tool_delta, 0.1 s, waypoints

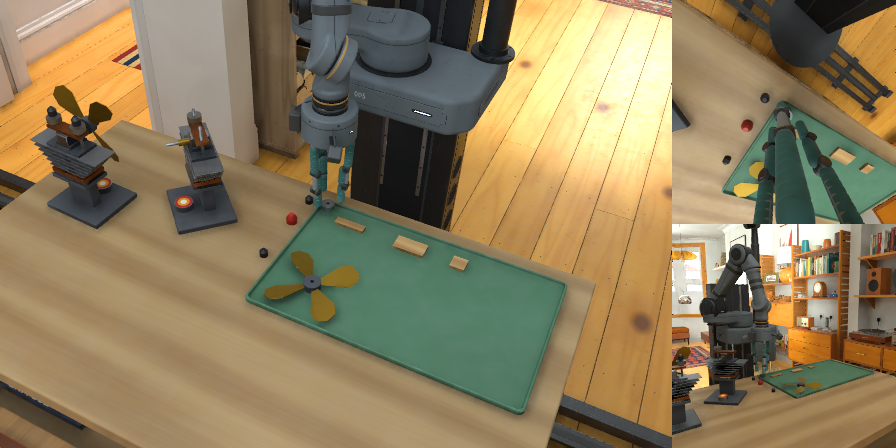R 7 852 1031, 0 100 1, 66 -1 75, 38. Base. Camera 899, 2 67 74, 100 -3 0

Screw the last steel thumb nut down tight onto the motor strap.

R500501502500500501500 B500500500
